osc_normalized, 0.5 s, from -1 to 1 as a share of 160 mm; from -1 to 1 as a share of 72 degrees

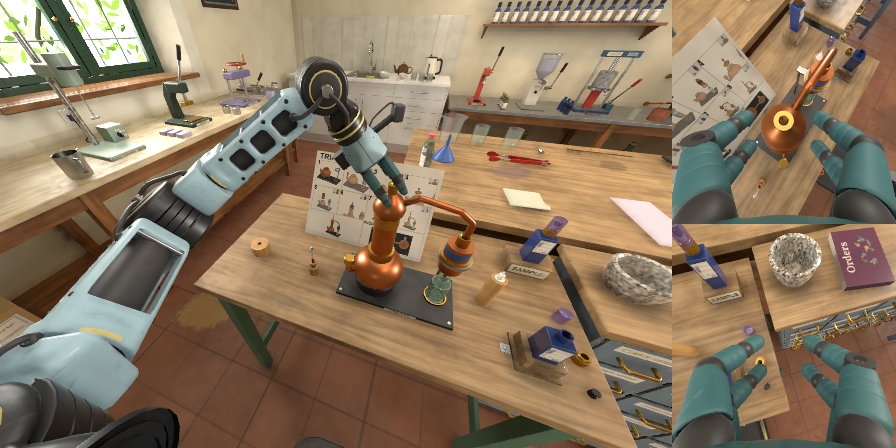R 449 -539 228, 54 -19 -82, -34 -94 0, 39, tips 19 -28 131, 19 28 131, -19 28 131, -19 -28 131. L 545 31 346, 28 -51 -81, -88 -48 0, 60, tips 19 37 131, 19 -39 131, -19 -39 131, -19 39 131. Base. Head 16 41. Camera 134 21 588, 72 21 -66, 27 -96 0

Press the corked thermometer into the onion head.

[-0.001, 0.002, 0.002, 0.000, 0.000, 0.000, 0.29, 0.000, 0.000, 0.000, 0.000, 0.000, 0.000, 0.000, 0.000, 0.000, 0.000, 0.000, 0.000, -0.178, 0.366, -0.045, 0.017, 0.024, 0.285, 0.56, 0.000, -0.068, 0.001, 0.000, 0.106, 0.001, 0.000, 0.099, 0.001, 0.000, -0.105, 0.001, 0.000, 0.000, 0.000, 0.000, 0.000]
